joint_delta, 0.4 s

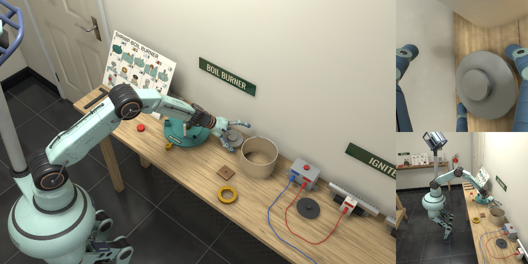R joints 11 47 77 87 -17 110, 727 -230 46, 63 -44 -64, -51 37 -77, 135, tips 0 -76 147, 66 37 147, -65 38 147. Torso joints 254. Base. Camera -105 -920 1330, 42 49 -76, 76 -66 0

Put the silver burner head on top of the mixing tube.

R500500501498500501473t500500500i484491499m513492500
